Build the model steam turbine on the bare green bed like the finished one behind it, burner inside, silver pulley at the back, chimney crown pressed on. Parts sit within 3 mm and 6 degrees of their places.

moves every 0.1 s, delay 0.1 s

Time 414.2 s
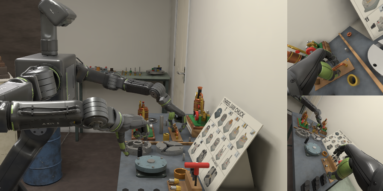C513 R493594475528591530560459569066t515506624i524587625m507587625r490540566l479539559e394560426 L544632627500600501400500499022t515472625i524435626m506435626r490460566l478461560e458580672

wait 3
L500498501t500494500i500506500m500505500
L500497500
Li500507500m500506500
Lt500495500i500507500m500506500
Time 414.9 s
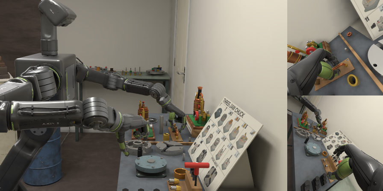C513 R493594475528591530560459569066t515506624i524587625m507587625r490540566l479539559e394560426 L544632627500600501400500499014t515468625i524439626m506438626r490460566l478461560e458580671

Lt499495500i500507500m500506500
Lt499495500i500507500m500506500
Lt500499499i500502499m500506499
Lt500495498i499504498m500502498
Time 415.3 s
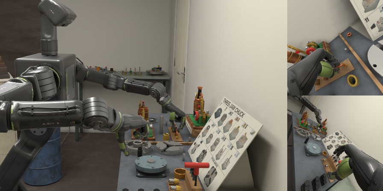C513 R493594475528591530560459569066t515506624i524587625m507587625r490540566l479539559e394560426 L544632627500600501400500499004t515464625i524445627m506444626r490460566l478461560e458580671

Lt501490497i498505498m500502498r500500498l501499498
Lt501486496i498506498m500502498r500500497
Lm500504498l501500497
Li499507497r500500497l501500497
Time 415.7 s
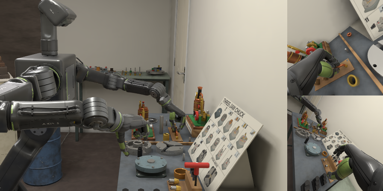C513 R493594475528591530560459569066t515506624i524587625m507587625r490540566l479539559e394560426 L544632627500600501400500499003t515463625i524446626m507445625r490460564l479461558e458580671

Lt501489496r500500497
Ll500500498
Lm499504498r500500497l500500498
hold
Lr500499497l500499498
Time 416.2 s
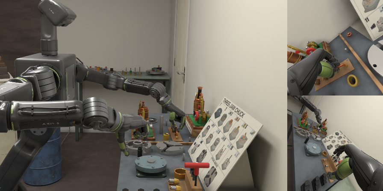C513 R493594475528591530560459569066t515506624i524587625m507587625r490540566l479539559e394560426 L544632627500600501400500498002t515463624i525446626m507445625r490460560l479461554e458580671

hold
L499499501
L499494501r500499498l500499498
L499487501
L498479501t501496499i499504499m500502500r500499499l500499499
